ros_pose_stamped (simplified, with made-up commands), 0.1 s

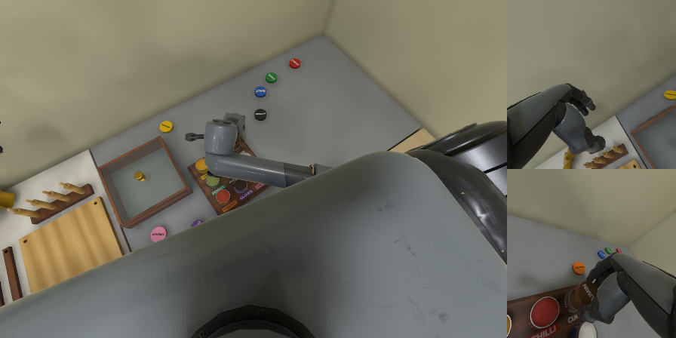R 466 -98 112, 1 -2 -100, 83 -56 2, 44, tips 16 11 124, 26 72 125, 6 72 125, -13 42 57. L 514 383 369, 1 -1 -100, -98 -19 -1, 53, tips 17 -12 124, 27 -81 125, 6 -81 125, -13 -41 66. Base. Head -23 69. Camera 102 -21 749, 33 -14 -93, -39 -92 0
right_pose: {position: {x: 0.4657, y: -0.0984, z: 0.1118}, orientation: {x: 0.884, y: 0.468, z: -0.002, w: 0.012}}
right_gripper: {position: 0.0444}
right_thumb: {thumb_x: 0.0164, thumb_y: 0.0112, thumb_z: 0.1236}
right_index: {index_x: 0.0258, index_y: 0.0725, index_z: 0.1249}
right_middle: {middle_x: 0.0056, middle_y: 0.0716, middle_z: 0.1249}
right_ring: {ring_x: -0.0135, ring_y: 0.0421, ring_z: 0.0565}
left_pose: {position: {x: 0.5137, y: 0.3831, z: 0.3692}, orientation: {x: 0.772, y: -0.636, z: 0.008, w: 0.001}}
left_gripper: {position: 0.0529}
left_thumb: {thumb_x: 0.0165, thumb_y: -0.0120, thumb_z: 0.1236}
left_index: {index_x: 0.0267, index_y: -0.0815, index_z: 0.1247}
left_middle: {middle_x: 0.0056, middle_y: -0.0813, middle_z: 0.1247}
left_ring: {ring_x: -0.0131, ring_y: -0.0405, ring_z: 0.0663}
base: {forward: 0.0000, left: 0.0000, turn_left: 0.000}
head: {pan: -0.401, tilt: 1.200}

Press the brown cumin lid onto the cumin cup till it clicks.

right_pose: {position: {x: 0.4653, y: -0.0990, z: 0.1023}, orientation: {x: 0.882, y: 0.472, z: -0.003, w: 0.013}}
right_gripper: {position: 0.0296}
right_thumb: {thumb_x: 0.0174, thumb_y: 0.0261, thumb_z: 0.1220}
right_index: {index_x: 0.0249, index_y: 0.0660, index_z: 0.1231}
right_middle: {middle_x: 0.0056, middle_y: 0.0645, middle_z: 0.1231}
right_ring: {ring_x: -0.0134, ring_y: 0.0421, ring_z: 0.0564}
left_pose: {position: {x: 0.5135, y: 0.3827, z: 0.3694}, orientation: {x: 0.772, y: -0.636, z: 0.008, w: 0.001}}
left_gripper: {position: 0.0527}
left_thumb: {thumb_x: 0.0165, thumb_y: -0.0123, thumb_z: 0.1236}
left_index: {index_x: 0.0272, index_y: -0.0811, index_z: 0.1247}
left_middle: {middle_x: 0.0056, middle_y: -0.0805, middle_z: 0.1246}
left_ring: {ring_x: -0.0133, ring_y: -0.0405, ring_z: 0.0664}
